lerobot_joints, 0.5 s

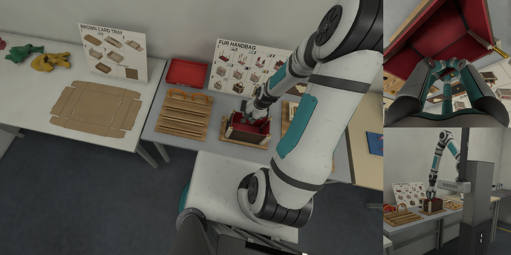R joints 0 36 128 -4 10 2, 475 -1 116, 10 -1 -99, 99 3 10, 12, tips 0 -10 145, 11 -4 148, 8 14 147, -9 13 147, -11 -4 147. Torso joints 874. Base. Camera 0 201 938, 38 9 -92, 24 -97 0
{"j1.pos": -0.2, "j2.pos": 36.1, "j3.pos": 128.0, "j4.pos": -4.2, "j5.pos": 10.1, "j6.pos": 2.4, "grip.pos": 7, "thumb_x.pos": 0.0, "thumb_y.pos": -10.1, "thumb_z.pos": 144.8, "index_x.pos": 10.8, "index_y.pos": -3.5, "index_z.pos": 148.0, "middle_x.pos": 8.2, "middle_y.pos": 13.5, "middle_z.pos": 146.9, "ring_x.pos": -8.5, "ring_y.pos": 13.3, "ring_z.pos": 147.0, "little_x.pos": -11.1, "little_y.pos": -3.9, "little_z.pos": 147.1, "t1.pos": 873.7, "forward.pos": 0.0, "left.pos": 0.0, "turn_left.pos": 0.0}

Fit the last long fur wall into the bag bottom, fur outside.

{"j1.pos": -0.2, "j2.pos": 36.9, "j3.pos": 127.8, "j4.pos": -4.6, "j5.pos": 9.4, "j6.pos": 2.7, "grip.pos": 13, "thumb_x.pos": 0.0, "thumb_y.pos": -22.1, "thumb_z.pos": 144.8, "index_x.pos": 21.8, "index_y.pos": -2.5, "index_z.pos": 147.0, "middle_x.pos": 12.2, "middle_y.pos": 16.5, "middle_z.pos": 145.8, "ring_x.pos": -11.5, "ring_y.pos": 16.3, "ring_z.pos": 146.0, "little_x.pos": -22.2, "little_y.pos": -2.9, "little_z.pos": 147.1, "t1.pos": 873.7, "forward.pos": 0.0, "left.pos": 0.0, "turn_left.pos": 0.0}
